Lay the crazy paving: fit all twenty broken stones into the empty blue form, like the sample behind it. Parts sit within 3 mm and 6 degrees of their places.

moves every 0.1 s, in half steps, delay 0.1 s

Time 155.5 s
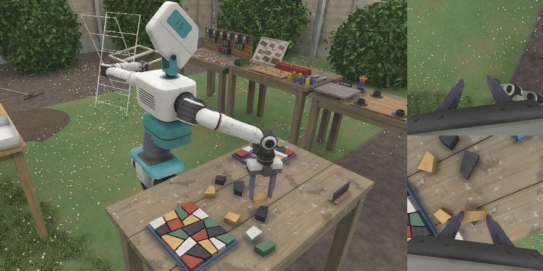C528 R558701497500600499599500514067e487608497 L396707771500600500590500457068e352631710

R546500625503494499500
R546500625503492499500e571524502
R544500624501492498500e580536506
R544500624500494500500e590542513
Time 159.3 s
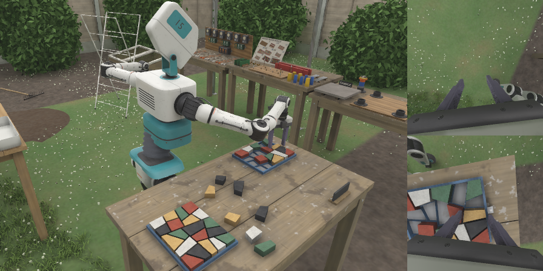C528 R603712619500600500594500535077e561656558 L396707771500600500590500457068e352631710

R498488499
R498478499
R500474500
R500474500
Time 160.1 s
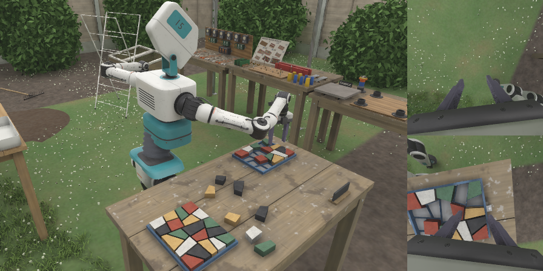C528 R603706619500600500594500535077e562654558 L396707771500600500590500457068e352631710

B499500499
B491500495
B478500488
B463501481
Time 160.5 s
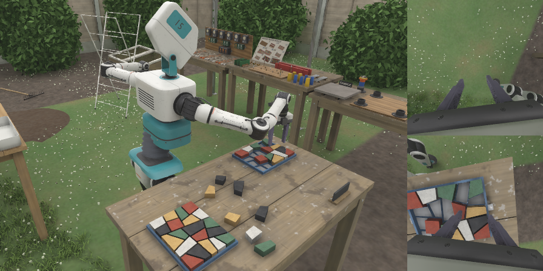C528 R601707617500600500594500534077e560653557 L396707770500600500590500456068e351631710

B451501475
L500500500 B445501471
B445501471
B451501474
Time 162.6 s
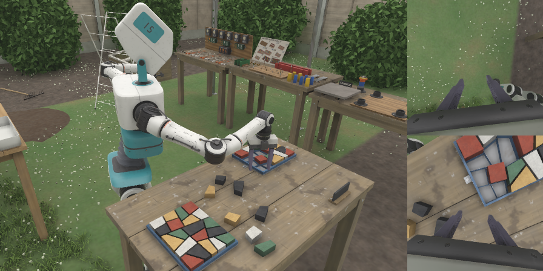C528 R566707554500600500600500507077e509654506 L411707757500600500575500433068e351631712

R459500423500518500500
R448498403500524500500
R443500390502528501500
R439500384501530503500
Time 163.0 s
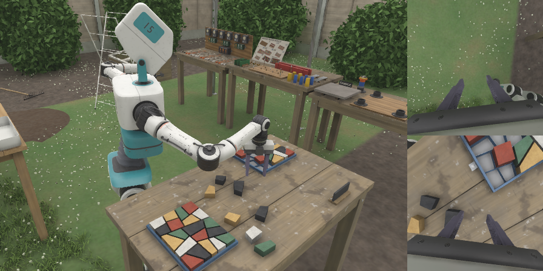C528 R560707541501600500600499497068e500653492 L411707757500600500575500433068e352631712

R438500382499532502500
R438500382499530502500
R438500382499530502500
R440500382500530500500
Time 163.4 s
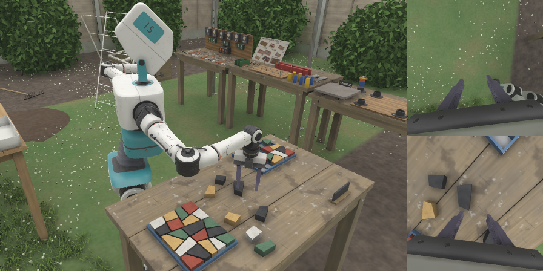C528 R545707513501600500596499471068e481644473 L411707757500600500575500433068e352631712

R439500384502530501500
R442502392501528503500
R455508413499522502500
R468514438500516500500e463474495
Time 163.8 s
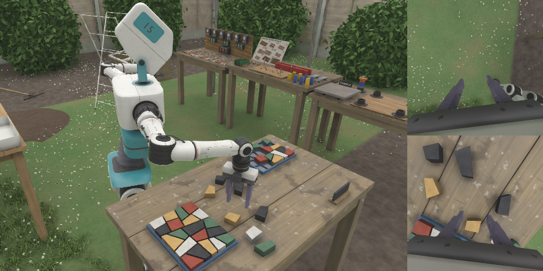C528 R532707488500600501587500451068e462626464 L411706757500600500575500433068e351631712

R482518466500508500500e484494497
R494518489e500500500
hold
hold
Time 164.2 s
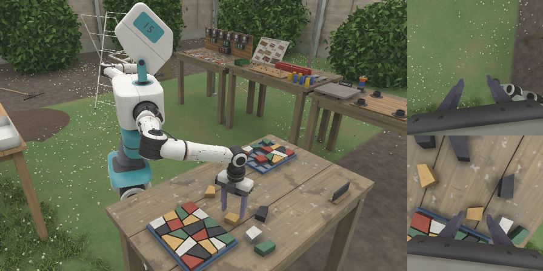C528 R527710480500600501583500445068e457623464 L411706757500600500575500433068e351631712

hold
R500500500
R500502500
R500512500
R498522499
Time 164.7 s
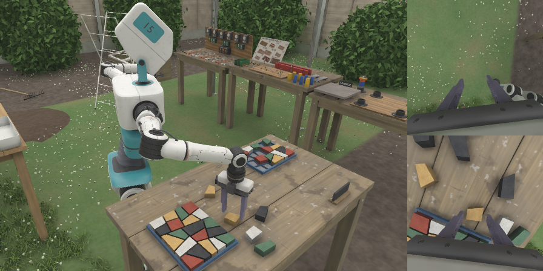C528 R527711480500600500583500445068e457623464 L411707757500600500575500433068e351631712

R498524499
R500518500
R500510500
hold
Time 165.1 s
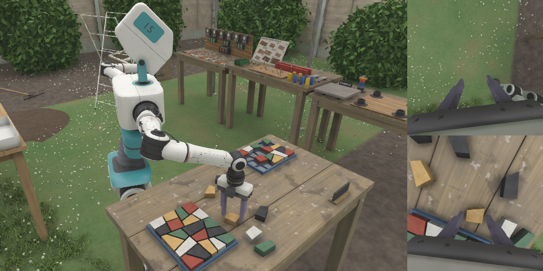C528 R527715480500600500583500445068e458624464 L411707757500600500575500433068e352631712

R500500500
hold
R500500500500500500460
R500500500500500500460
R500500500500500500460
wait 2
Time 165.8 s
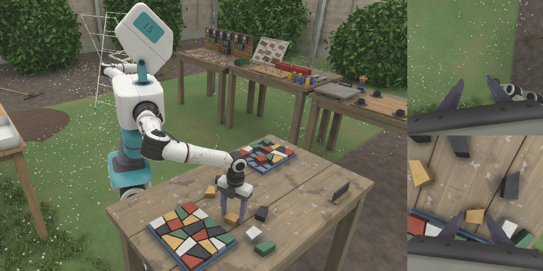C528 R527716480500600500583500445065e458624464 L411707757500600500575500433068e351631712

R500500500500500500460
R500496500500500500490
R500476500500500500490
R502454505500498500490
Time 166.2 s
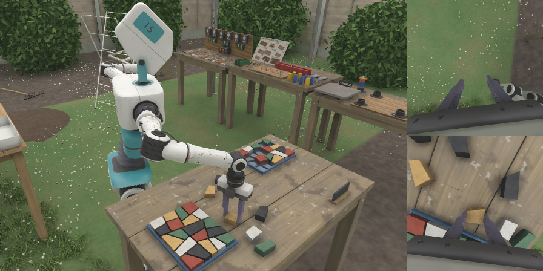C528 R527715480500600500583500445050e458624464 L411706757500600500575500433068e351631712

R510440528500480500500
R519436556500460500500
R532454588500438500500
R540478609500420500500
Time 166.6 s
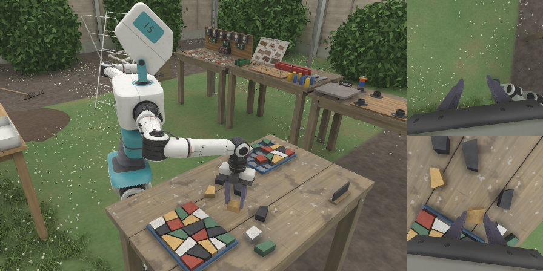C528 R530702488500600500593500463050e458624464 L411706757500600500575500433068e351631712

R543496617500414500500
R542500619500414500500
R543500621501414498500
R544498619501414498500e592560564
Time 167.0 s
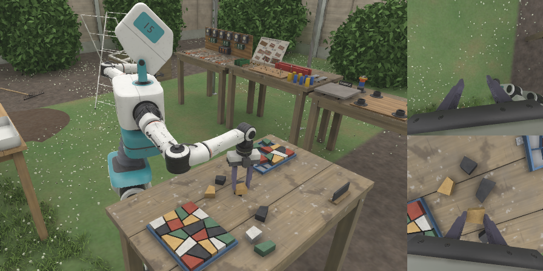C528 R539701513500600500596500527050e476639469 L411706757500600500575500433068e352631712

R542500619500412500500
R542498619500412500500
R542500620501414498500
R543500621503414499500e568510589
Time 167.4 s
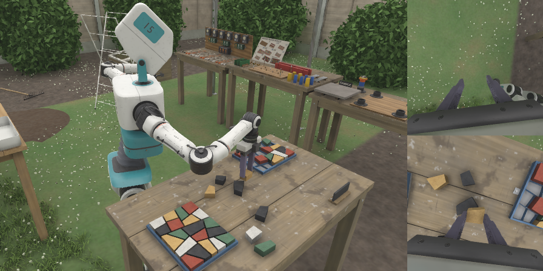C528 R549701539499600499560501580050e495651485 L411706757500600500575500433068e351631712

R542500619501412498500e566492594
R543498617501412498500e556490596
R541500616501416498500e548492601
R539504611503420499500
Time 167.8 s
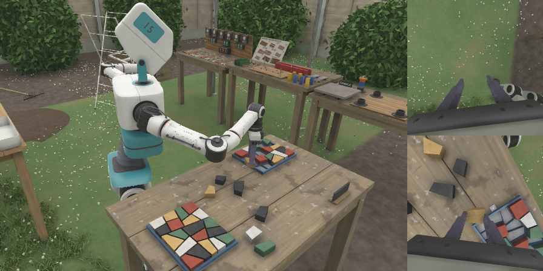C528 R558701565499600499498501600050e510651507 L411706757500600500575500433068e351631712

R532508588503436499500
R523512562501454498500
R512516532501476498500
R505518509
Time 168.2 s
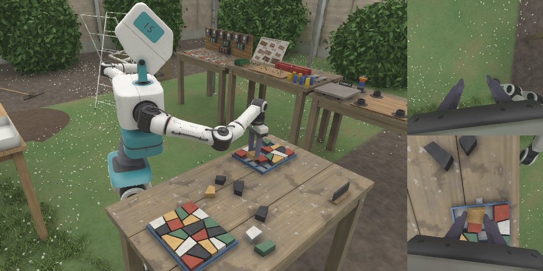C528 R564703582500600499457501590050e516650525 L411707757500600500575500433068e352631712

R501512498
R498504499502500501500
hold
R500498500500500500500
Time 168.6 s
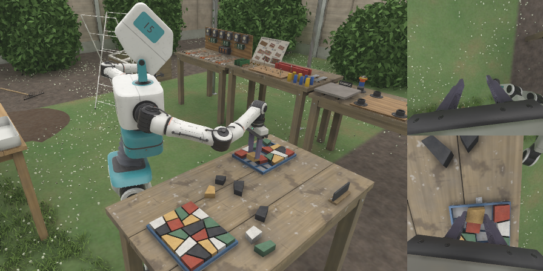C528 R564705583500600500455500590050e516651526 L411707757500600500575500433068e352631712

hold
R501506503
R502516505
R501530503
R500540500
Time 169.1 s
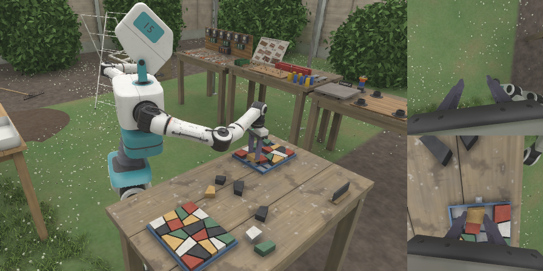C528 R564708583500600500456500590050e516651527 L411707757500600500575500433068e352631712

R500534500
R500520500
hold
R500502500
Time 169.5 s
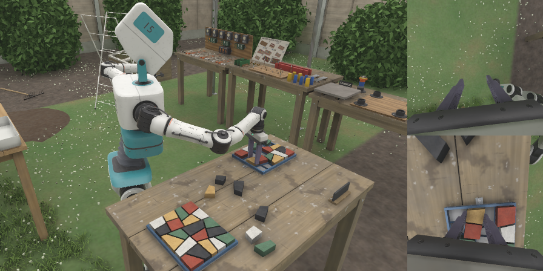C528 R564714583500600500456500590050e515654527 L411707757500600500575500433068e352631712

hold
hold
R499500502500500500535
hold
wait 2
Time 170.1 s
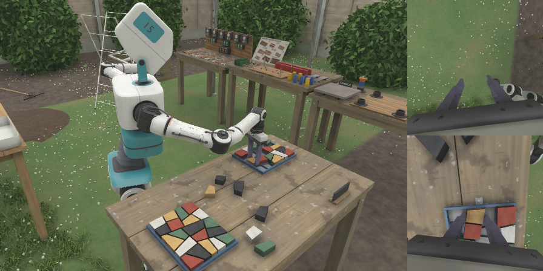C528 R565714583500600500456500590064e515654527 L411707757500600500575500433068e352631712

hold
hold
R499496497
R499480493
R499464482500504500500
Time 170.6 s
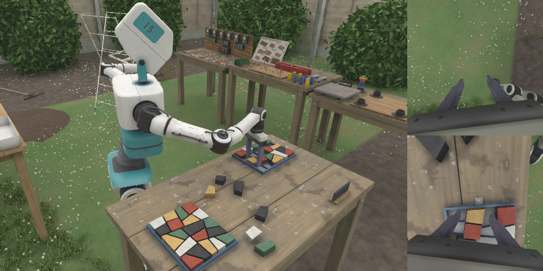C528 R564714583500600500456500590085e515654527 L411707757500600500575500433068e351631712

R496464448500516500500
R495474411500526500500
R492488388500532500500
R490496378500534500500
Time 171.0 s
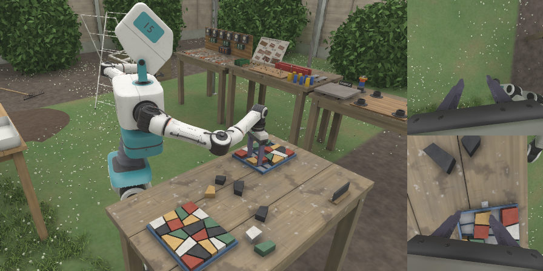C528 R564708575500600500463500593085e514652517 L411707757500600500575500433068e352631712

R491498376499536502500
R491500376499536502500
R491502376499536502500
R491500376500536500500
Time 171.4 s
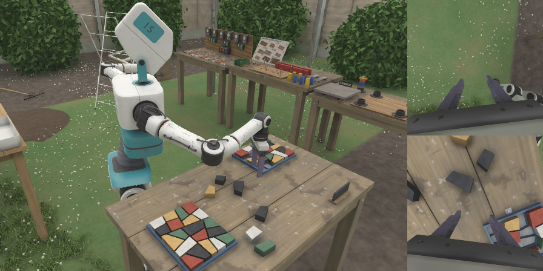C528 R562706546500600500491500600085e505651497 L411707757500600500575500433068e351631712

R491498376500536500500
R491500376499536502500
R491500376500536500500
R491502376500536500500
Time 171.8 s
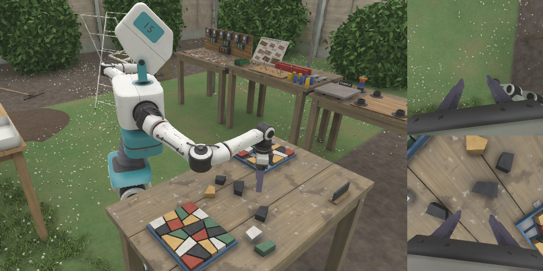C528 R560706518500600500519500598085e494648483 L411707757500600500575500433068e351631712

R491500376500536500500
R491500376499536502500
R491500376497536501500
R492500377498536499500
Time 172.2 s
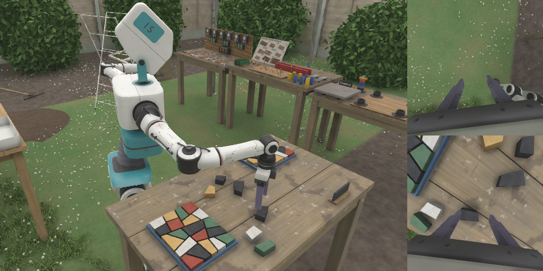C528 R557707491500600501545499589085e484643475 L411707757500600500575500433068e351631712

R491500376498534499500
R491500376498534499500
R492500379498534499500
R494504388498532499500
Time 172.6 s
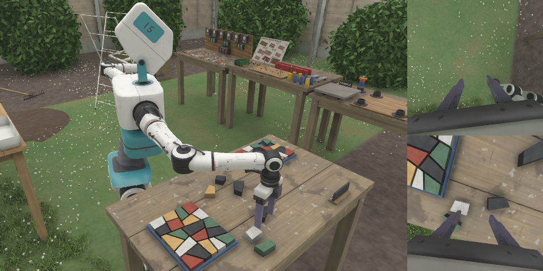C528 R556707468500600500564500577085e481641472 L411707757500600500575500433068e351631712

R494510413500526500500
R498514438498518499500
R501516468497510501500
R500518489
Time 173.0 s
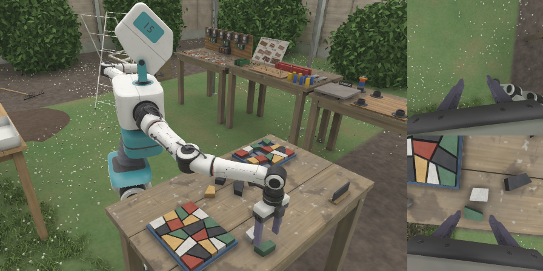C528 R554708445500600501580499559085e485642475 L411706757500600500575500433068e351631712

R502512501498500499500
hold
hold
hold
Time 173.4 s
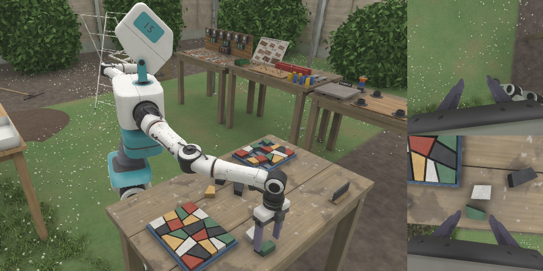C528 R554711443500600500581500558085e486643476 L411707757500600500575500433068e352631712

hold
hold
R503512499
R503522499
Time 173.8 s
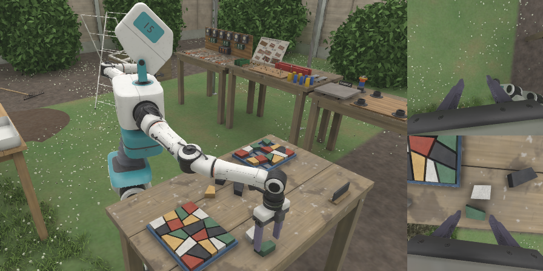C528 R554711443500600500581500558085e486643476 L411707757500600500575500433068e352631712

R503524499
R501518498
R502510501
hold
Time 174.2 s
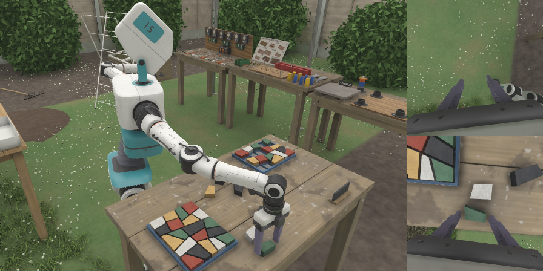C528 R554716443500600500581500558085e487645477 L411707757500600500575500433068e352631712

hold
hold
R498500499500500500460
R498500499500500500460
R500500500500500500460
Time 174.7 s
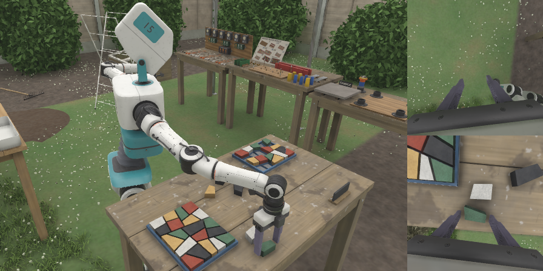C528 R554716443500600500581500558085e487645477 L411707757500600500575500433068e352631712

hold
R502500501500500500460
R500500500500500500460
R500500500500500500490
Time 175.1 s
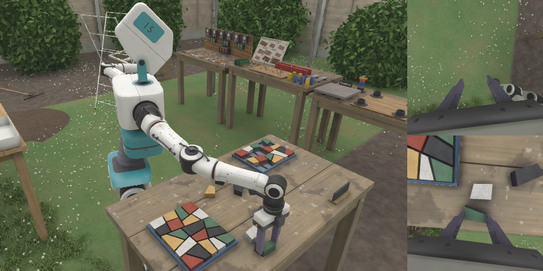C528 R555716443500600500581500558065e488645477 L411707757500600500575500433068e352631712

R500500500500500500490
R500488500500500500490
R500466500
R500446515500490500500
R501434542500474500500
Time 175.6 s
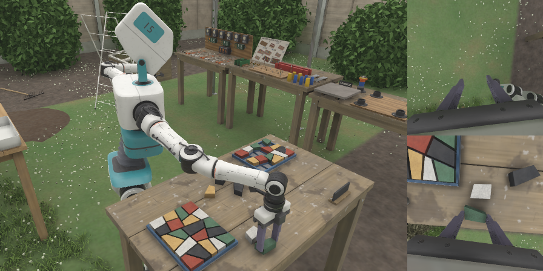C528 R555711443500600500581500559065e487644477 L411706757500600500575500433068e352631712

R503442573500456500500
R503466604502438501500
R502488621502426501500
R503496628502422501500
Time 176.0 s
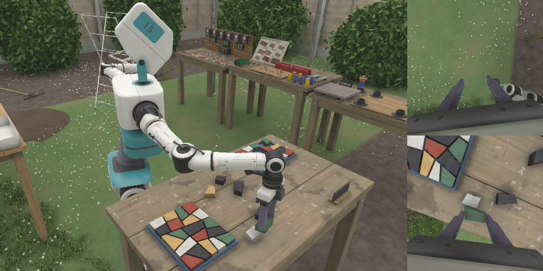C528 R555701461500600499553501585065e482641473 L411706757500600500575500433068e352631712

R503498628502422501500
R505500629502422501500
R505502629502422501500
R505500629502422501500
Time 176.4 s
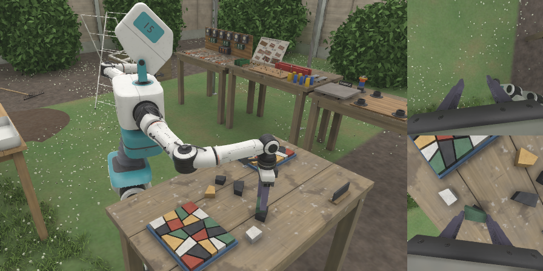C528 R556701489500600499497501600065e482642473 L411706757500600500575500433068e352631712

R504500626502424501500e541514531
R504500626502424501500e545512537
R505498629502422501500
R503498628500422500500
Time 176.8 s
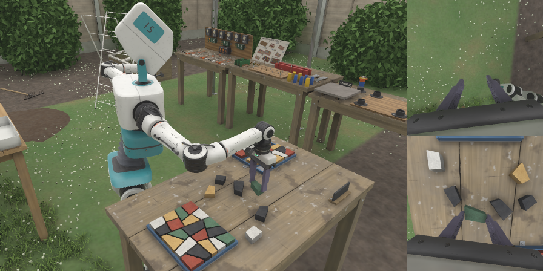C528 R557701517500600500442500581065e491645480 L411706757500600500575500433068e352631712

R504498626500424500500
R505500624502424501500
R506500627502424501500
R504500626501424498500
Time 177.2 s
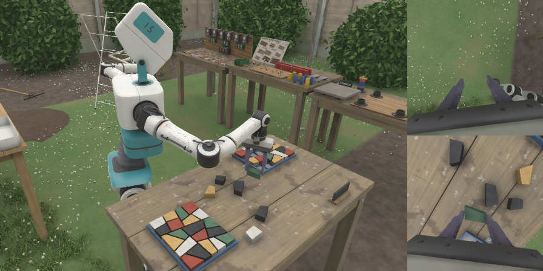C528 R558701544500600500407500536065e502649493 L411706757500600500575500433068e352631712

R504498626501422498500
R504498626503422499500
R505500624502424501500
R504502622500426500500
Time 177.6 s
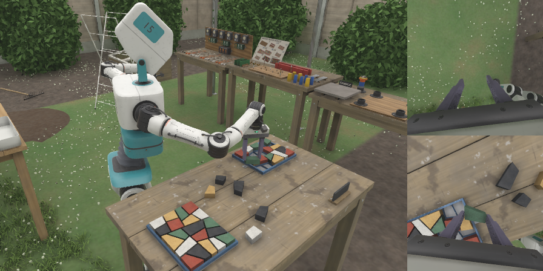C528 R559701572500600500402500478065e512650511 L411706757500600500575500433068e352631712

R504504606501436498500
R503510580501452498500
R502514546501470498500
R503516519
